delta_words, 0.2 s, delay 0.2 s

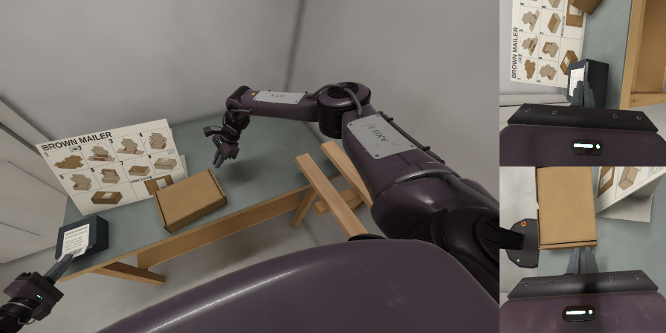R -128 601 443, -43 87 -25, -51 0 86, 9. L -557 644 108, 6 42 91, 19 89 -42, 0. Base. Head -20 54. Camera 737, 0 81 58, 100 0 0

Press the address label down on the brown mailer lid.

R right 0 open 1 L left 2 up 12 away 6 tipaway 0 close 1 B500500500
